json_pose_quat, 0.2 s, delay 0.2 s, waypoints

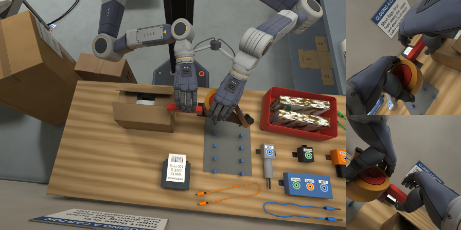R 547 77 290, 45 5 -89, 89 8 45, 56, tips 15 11 124, 21 82 125, 4 82 125, -12 83 122, -27 85 109. L 537 180 271, 0 0 -100, -89 46 0, 96, tips 15 10 123, 21 -111 120, 4 -109 125, -13 -103 122, -28 -102 103. Base. Camera 813 63 926, -32 -7 -94, -6 100 -5
{"right": {"position": [0.547, 0.077, 0.290], "rotation": [0.153, 0.655, 0.720, 0.172], "gripper": 0.056, "thumb": [0.015, 0.011, 0.124], "index": [0.021, 0.082, 0.125], "middle": [0.004, 0.082, 0.125], "ring": [-0.012, 0.083, 0.122], "little": [-0.027, 0.085, 0.109]}, "left": {"position": [0.537, 0.180, 0.271], "rotation": [0.000, 0.521, -0.854, 0.002], "gripper": 0.096, "thumb": [0.015, 0.010, 0.123], "index": [0.021, -0.111, 0.120], "middle": [0.004, -0.109, 0.125], "ring": [-0.013, -0.103, 0.122], "little": [-0.028, -0.102, 0.103]}, "base": [0.000, 0.000, 0.000]}

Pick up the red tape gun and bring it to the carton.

{"right": {"position": [0.572, 0.082, 0.234], "rotation": [0.156, 0.649, 0.725, 0.170], "index": [0.021, 0.083, 0.125], "middle": [0.004, 0.083, 0.125]}, "left": {"position": [0.537, 0.180, 0.272], "rotation": [-0.001, 0.525, -0.851, 0.002], "gripper": 0.088, "thumb": [0.012, -0.009, 0.125], "index": [0.020, -0.093, 0.125], "middle": [0.004, -0.088, 0.127], "ring": [-0.012, -0.097, 0.123], "little": [-0.028, -0.101, 0.104]}}
